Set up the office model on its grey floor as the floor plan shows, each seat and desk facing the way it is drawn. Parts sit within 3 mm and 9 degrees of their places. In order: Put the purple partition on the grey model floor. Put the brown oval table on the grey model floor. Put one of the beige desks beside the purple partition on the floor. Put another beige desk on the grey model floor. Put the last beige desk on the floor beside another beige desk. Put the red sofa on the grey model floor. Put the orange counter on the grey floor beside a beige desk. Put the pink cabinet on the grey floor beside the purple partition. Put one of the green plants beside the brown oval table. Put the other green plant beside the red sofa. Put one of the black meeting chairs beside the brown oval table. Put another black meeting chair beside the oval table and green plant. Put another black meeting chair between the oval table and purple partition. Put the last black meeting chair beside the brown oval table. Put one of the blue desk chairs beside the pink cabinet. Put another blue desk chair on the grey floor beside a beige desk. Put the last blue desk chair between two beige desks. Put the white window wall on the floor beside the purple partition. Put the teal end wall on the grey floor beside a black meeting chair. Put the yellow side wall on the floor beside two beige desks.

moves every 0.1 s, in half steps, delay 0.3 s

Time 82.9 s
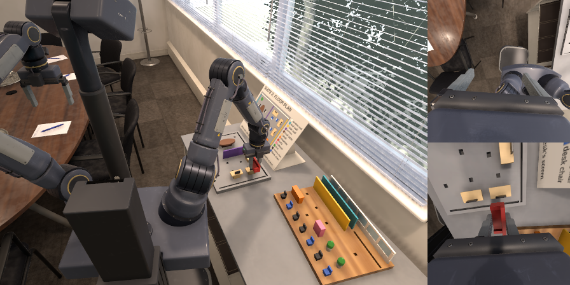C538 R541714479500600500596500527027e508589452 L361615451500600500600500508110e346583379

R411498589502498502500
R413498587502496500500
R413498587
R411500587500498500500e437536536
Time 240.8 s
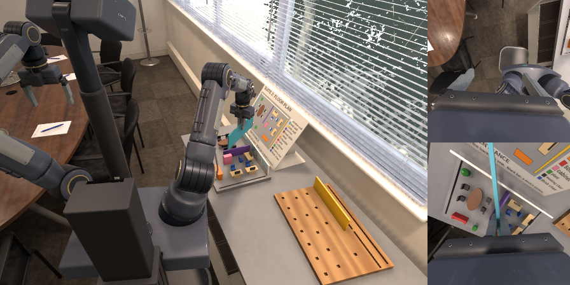C538 R526695531500600500574500433006e497601469 L361615451500600500600500508110e346583379

R421506594502544500500
R435538576502526500500
R459572549
R480590526502502500500
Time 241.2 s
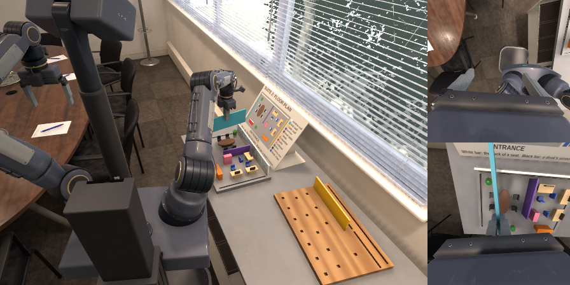C538 R508695553500600499539499408006e487618482 L361615451500600500600500508110e346583379

R497592508
R502568498
R503544496
R500518498
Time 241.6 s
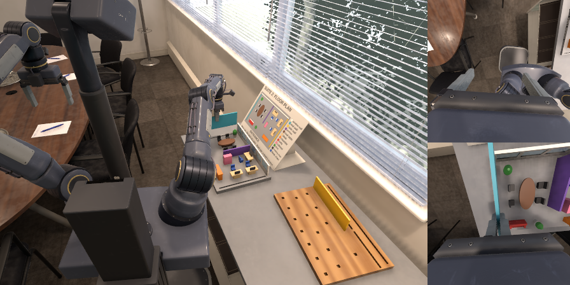C538 R500711563500600499532499405006e486635488 L361615451500600500600500508110e346583379

hold
hold
hold
R502498498
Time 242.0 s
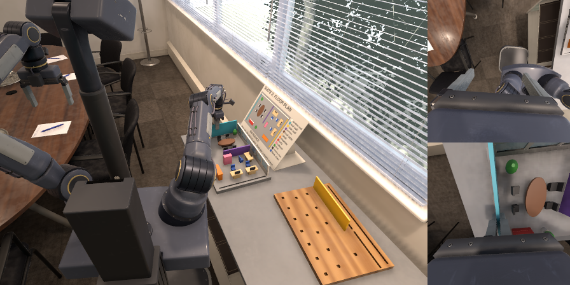C538 R500720562500600500532500405006e486638489 L361615451500600500600500508110e346583379

hold
hold
hold
hold
hold
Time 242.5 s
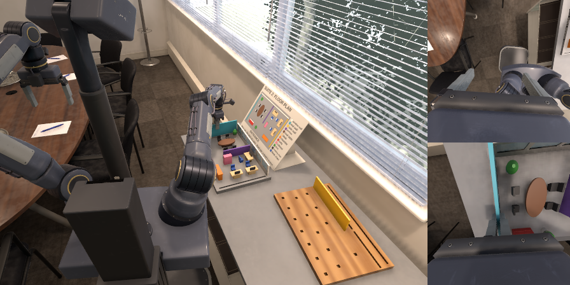C538 R500720563500600500532500405006e486638489 L361615451500600500600500508110e346583379

hold
R503498496
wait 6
R500500498500500498500
R498504498503500496500
R498506498503500494500
R498506498
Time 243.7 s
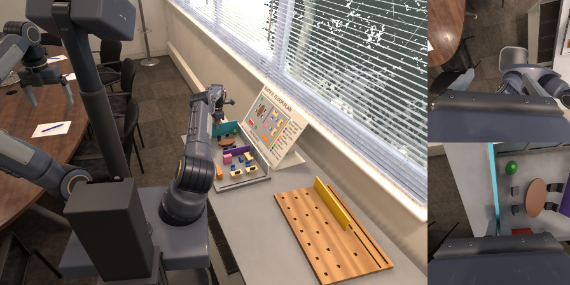C538 R501720562501600500532500405006e486638489 L361615451500600500600500508110e346583379

R495504495
R495502495
R497500495500500502500
R498504498
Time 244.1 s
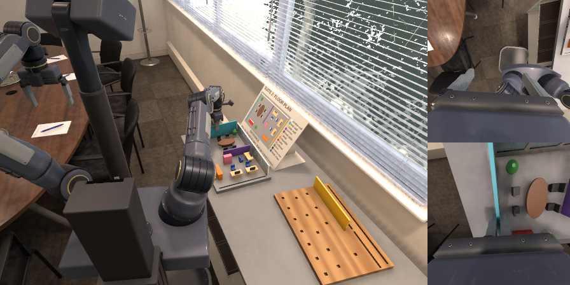C538 R500722562503600501532500405006e484637489 L361615451500600500600500508110e346583379

R500508498499500504500
R502510498499500504500
R502510498497500504500
R502508498
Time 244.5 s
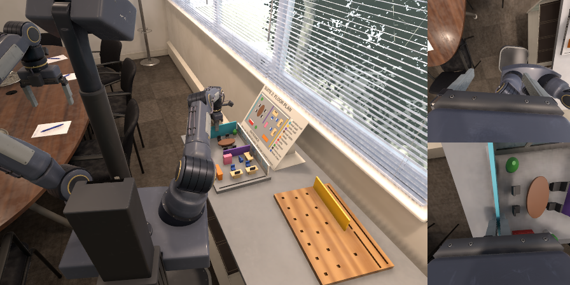C538 R500723562502600501532500405006e485638489 L361615451500600500600500508110e346583379

R502504498
hold
hold
R502498498502500500512
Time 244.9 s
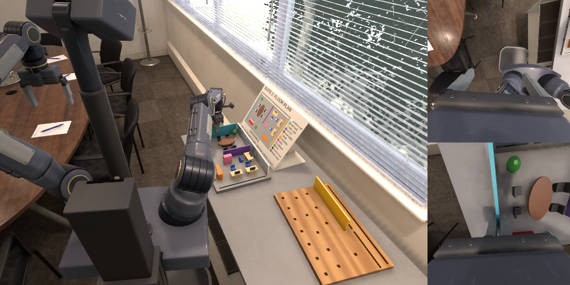C538 R500725562501600499532499405006e486640489 L361615451500600500600500508110e346583379

hold
R500498498500500500500
hold
hold
hold
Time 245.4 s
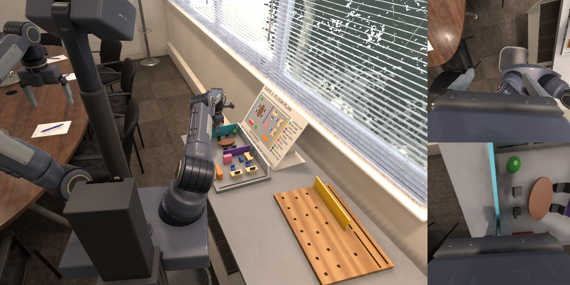C538 R500725562500600500532500405013e486640489 L361615451500600500600500508110e346583379

hold
hold
hold
hold
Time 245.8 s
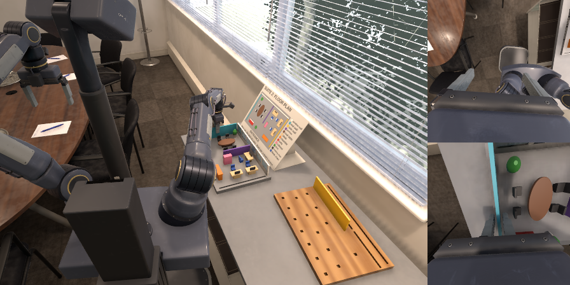C538 R500725562500600500532500405018e486640489 L361615451500600500600500508110e346583379

R500482498
R503462496
R510440487
R522430475
